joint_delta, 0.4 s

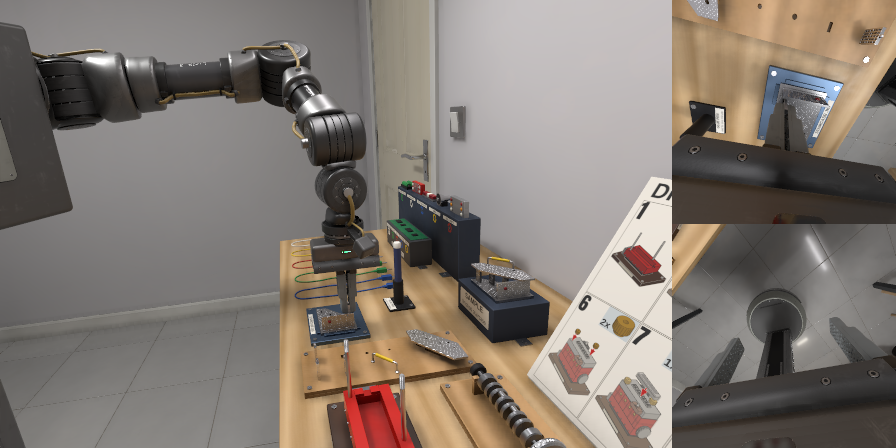R joints 146 17 -127 138 -41 25 -156, 355 -154 297, 0 0 -100, 0 -100 0, 110. L joints 96 38 -125 95 -59 3 -97, 525 327 37, -1 0 -100, -90 -44 1, 2. Torso joints 773. Base. Camera 721 -258 358, -32 91 -27, 95 31 -8

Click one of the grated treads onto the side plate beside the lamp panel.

L496500500499503496500498 B500500500
